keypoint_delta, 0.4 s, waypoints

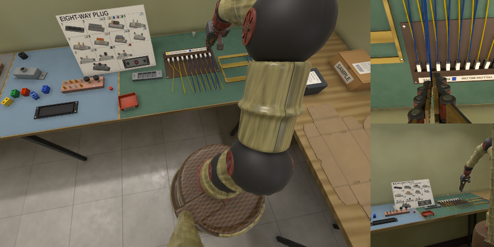R 124 586 717, -8 88 46, -99 0 -16, 1. Base. Camera 736, 0 91 42, 100 0 0

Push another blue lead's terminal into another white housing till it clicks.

R404513478494501499503501501 B500500500
